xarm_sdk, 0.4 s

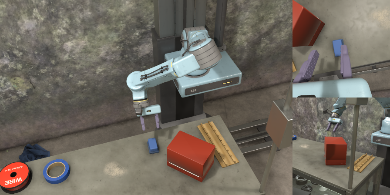R 399 -350 147, 60 -6 -80, -9 -100 0, 50. Camera 1367 -521 1250, -71 14 -69, 25 96 -7
arm.set_servo_cartesian([399.1, -349.6, 147.2, 179.7, -37.0, -4.7])
arm.set_gripper_position(589)

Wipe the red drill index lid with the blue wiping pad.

arm.set_servo_cartesian([399.8, -350.6, 190.0, 179.9, -39.8, -4.8])
